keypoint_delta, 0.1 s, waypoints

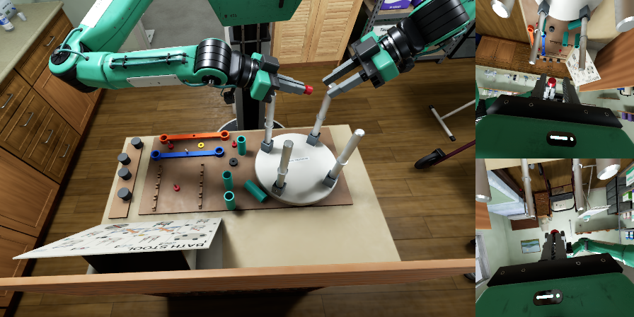R 124 377 439, 91 40 6, -8 4 100, 4. L 201 377 441, -74 67 -3, 5 0 -100, 34. Base. Camera 766, -5 84 54, 100 5 0

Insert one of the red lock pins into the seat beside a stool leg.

R519507499501498502503498494 L499500500 B500501500
